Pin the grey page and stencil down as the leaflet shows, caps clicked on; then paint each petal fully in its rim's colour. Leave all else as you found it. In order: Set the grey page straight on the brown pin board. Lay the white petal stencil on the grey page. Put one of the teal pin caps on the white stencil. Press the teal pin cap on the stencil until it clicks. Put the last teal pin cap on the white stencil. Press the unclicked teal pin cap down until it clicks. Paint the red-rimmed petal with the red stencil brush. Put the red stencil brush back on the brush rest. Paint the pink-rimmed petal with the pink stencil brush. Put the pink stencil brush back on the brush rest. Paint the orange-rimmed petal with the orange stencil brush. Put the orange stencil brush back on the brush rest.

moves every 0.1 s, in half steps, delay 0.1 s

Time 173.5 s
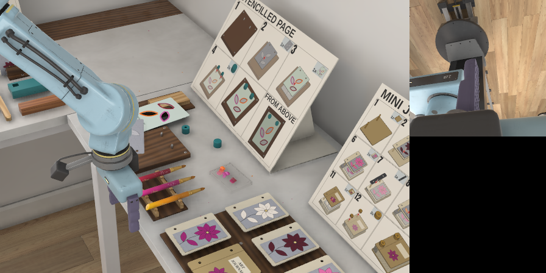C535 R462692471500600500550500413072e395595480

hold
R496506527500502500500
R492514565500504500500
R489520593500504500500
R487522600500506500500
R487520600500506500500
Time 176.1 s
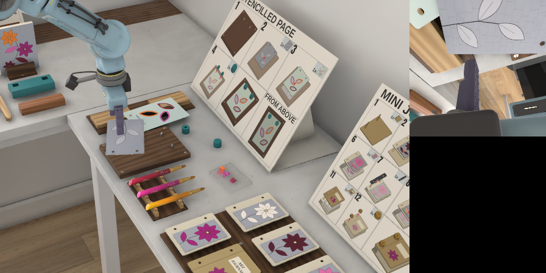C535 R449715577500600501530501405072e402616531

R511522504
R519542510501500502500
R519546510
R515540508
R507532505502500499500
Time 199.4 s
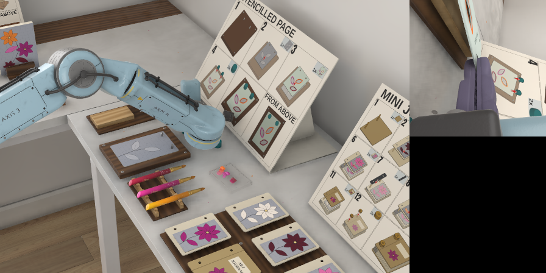C535 R491719601476526593493403525000e437662537

hold
hold
hold
R500502500497500500500
R500512500487500498500
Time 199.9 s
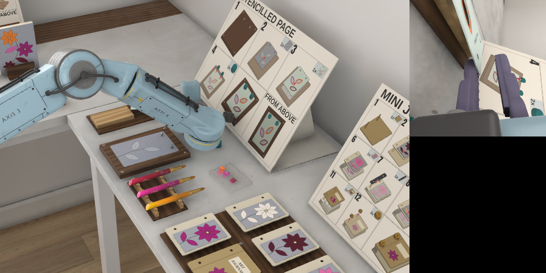C535 R491720601476526593493403525018e437662537

R500520500478500495500
R499524498472500492500
R500524497472500492500
R500524500474500493500
R502522499476500494500
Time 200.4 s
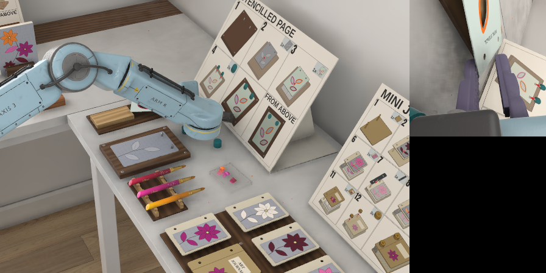C535 R491725601477547586488411545018e433662541

R502512499485500494500
hold
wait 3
R499502498
R497502500
hold
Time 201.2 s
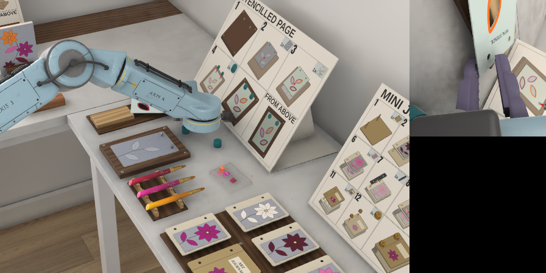C535 R491727601479555581486416553018e431662544

hold
R504502486498500501503
R507498474
R510484465500500500500
R508468475502500499500
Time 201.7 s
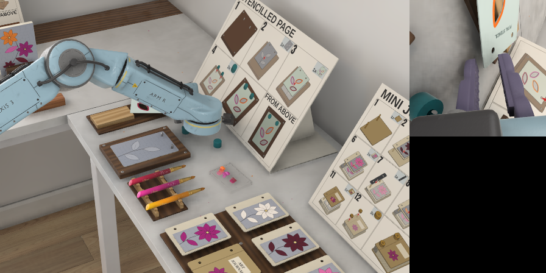C535 R492727597479555581486416553021e432661543

R512458498505506496500
R519460523510514494500e485484507
R525464545517522489500e480494520
R529468556518526485500
R531470558517530486500
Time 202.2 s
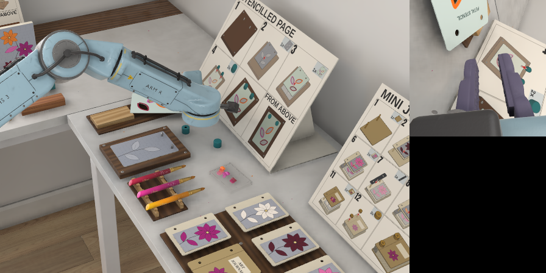C535 R496717601492548587486413547021e429656543

R529472554517530486500
R530474548515532487500
R529476544515534490500
R528476539512536493500
R526478533509536492500
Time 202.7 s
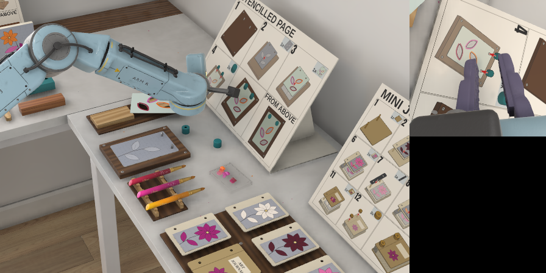C535 R504709615523534591489408537021e422656549

R522480526508536494500
R519482523506538498500
R514484517503538503500
R509490514501536504500
R501494510498536507500
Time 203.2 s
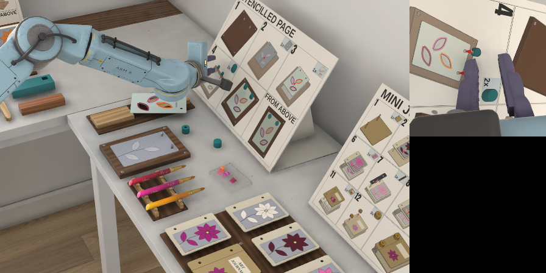C535 R510704621553529580499406534021e413656557

R492502506495536512500
R483502504493532516500
R474506503491528521500
R466506503491528523500
R460506499489526525500
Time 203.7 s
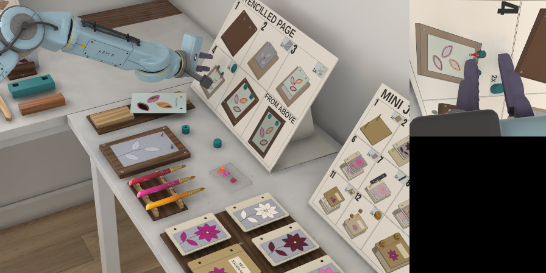C535 R505705623568542560523410536021e403652561

R459504498490522522500
R463500497491520518500
R459500498490520516500
R452500493488522520500
R444502490487524522500
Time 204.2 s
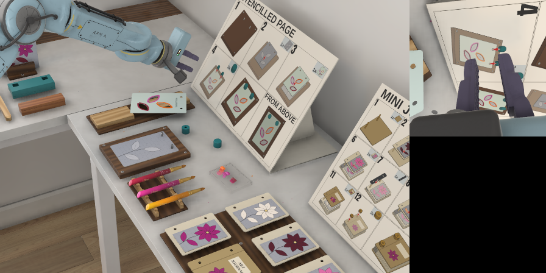C535 R495706622570559541547420536021e406639551

R437504488485526523500
R435506484486528520500
R438504479484530516500
R441506476485532510500
R445506475485534504500
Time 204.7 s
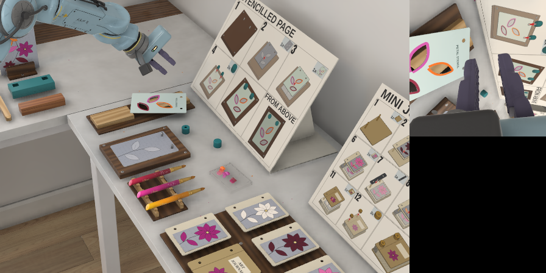C535 R478707617565574514569434530021e403634549

R450504474487534500500
R457502474489534493500
R460500471490534488500
R461500475491532484500
R465500477495532481500
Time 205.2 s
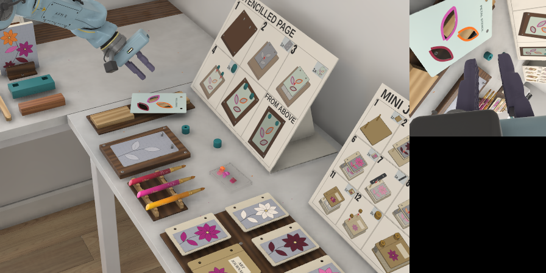C535 R466707610569571486573433514021e391634556

R468498480496530477500
R469498482499528474500
R469498485501526473500
R471498488502524472500
R469494492505522469500
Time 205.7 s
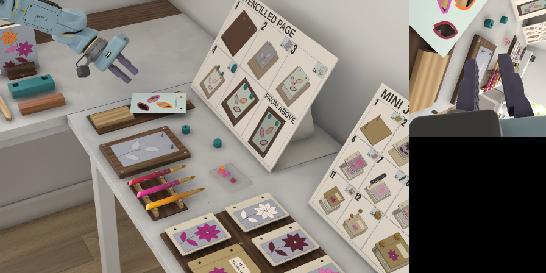C535 R457706606577555467557418497021e378639563

R469496492505520469500
R469496492508518469500
R475498495507516474500
R485498497503510485500
hold
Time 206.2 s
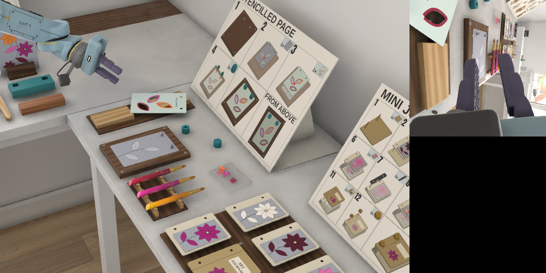C535 R449705604582536456532407484021e366645568

hold
hold
R507526520
R514550541
R517564551
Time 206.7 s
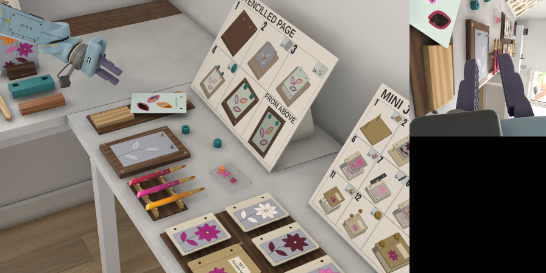C535 R450708607582536456531407483021e366649570

R516556547500502500500
R514556541
R511554535
R511544519500500500500
R511532504
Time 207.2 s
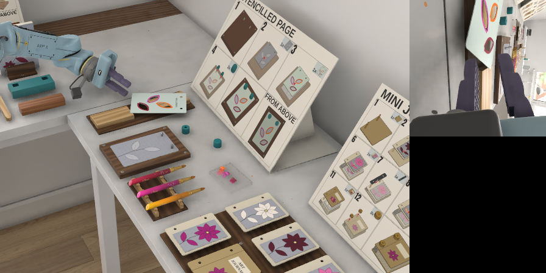C535 R453723618582535455531406484021e374671576

R513516494
R515506490
R518502490
R518500490
R512500493
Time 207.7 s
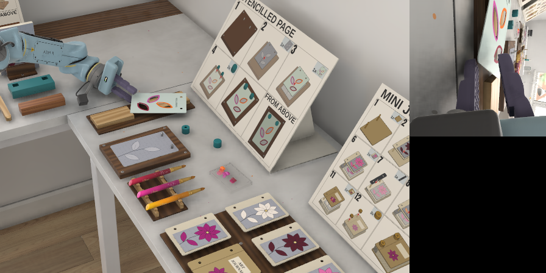C535 R457727616582535455531406484021e377674576

R505500496
hold
R500500500500500500479
hold
hold
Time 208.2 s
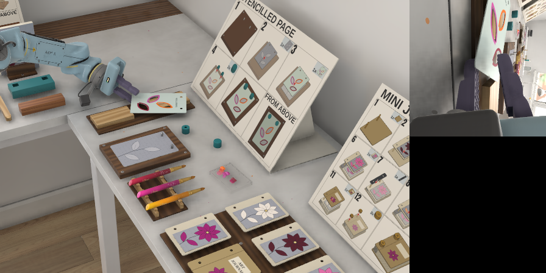C535 R458727616582535455531406484016e378674576

hold
hold
hold
hold
hold
R500470500494500490500
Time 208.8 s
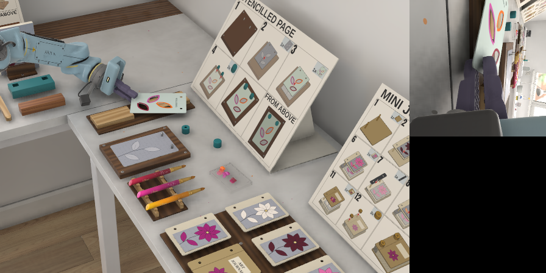C535 R458726616582534455531406484006e377674576

R500436497489500478500
R496428480492496481500
R492432460493490488500
R492442444494486492500e455404478
R493456433496482495500
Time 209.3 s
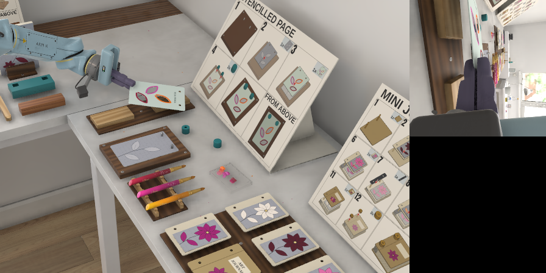C535 R458712611587520456519402491000e370665575

R492466426497482497500
R489474418495480497500
R491482411495478497500
R490496401497478497500
R489510400497478497500
